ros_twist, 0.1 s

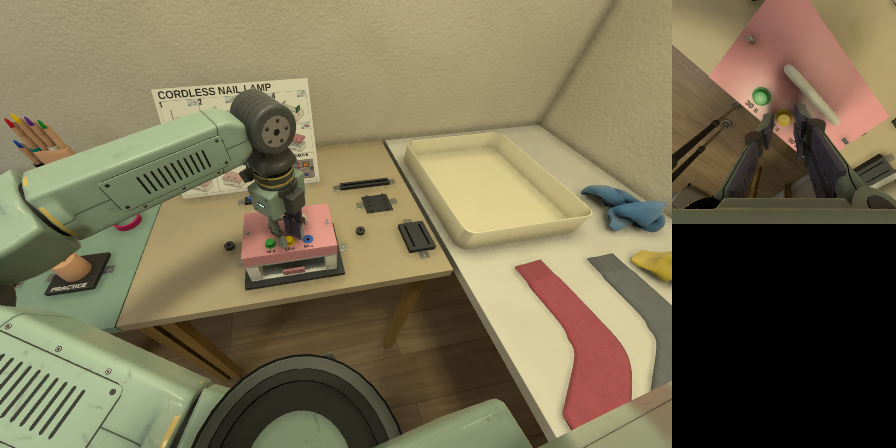R 586 -37 127, 0 0 -100, 61 -79 0, 26. Base. Camera 231 -25 546, 63 -21 -75, -31 -95 0

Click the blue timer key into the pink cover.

twist: {linear: {x: 0.052, y: 0.015, z: 0.174}, angular: {x: 0.00, y: 0.00, z: 0.00}}
gripper: {position: 0.026}
cmd_vel: {linear: {x: 0.000, y: 0.000}, angular: {z: 0.00}}
